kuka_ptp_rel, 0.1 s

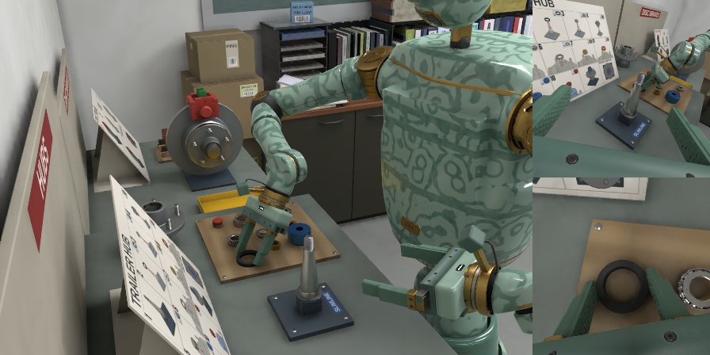R joints 69 47 -91 121 54 -82 -84, 474 -152 16, 54 12 -84, 22 -97 0, 56. L joints 1 42 18 119 -90 80 -77, 417 253 203, 40 -90 -18, -92 -40 0, 110. Torso joints 333. Base. Camera 862 765 664, -39 -82 -42, -90 44 -4

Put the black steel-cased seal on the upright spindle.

R: PTP_REL {A1 0.05, A2 -0.01, A3 0.01, A4 0.14, A5 0.10, A6 -0.18, A7 0.12}
R: GRIP(51.4)
